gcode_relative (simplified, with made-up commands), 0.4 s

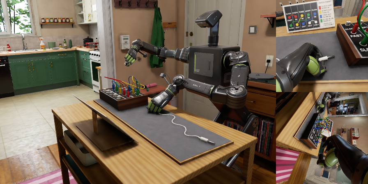R 445 -409 197, 70 -13 -70, 21 98 3, 13, tips 17 27 106, 17 67 108, 6 44 74, -10 40 66, -21 39 59. L 523 39 9, 16 -47 -87, -96 -28 -3, 3, tips 18 -32 107, 19 -58 108, 6 -43 74, -10 -40 67, -22 -40 59. Base. Camera 1173 1028 450, -48 -84 -27, -86 50 -3

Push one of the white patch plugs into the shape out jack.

T1 G91 G1 X0.8 Y0.0 Z-0.3 A0.0 B0.0 C0.0 S13.3
T2 G91 G1 X0.0 Y-0.5 Z11.2 A0.7 B-0.4 C-0.8 S0.0
T2 M100 (thumb) 1.5 -10.6 -6.2
T2 M100 (index) 1.9 10.6 -6.5
T2 M100 (middle) 0.1 0.2 -3.6
T2 M100 (ring) 0.0 0.0 -3.8
T2 M100 (little) 0.6 0.1 -1.6
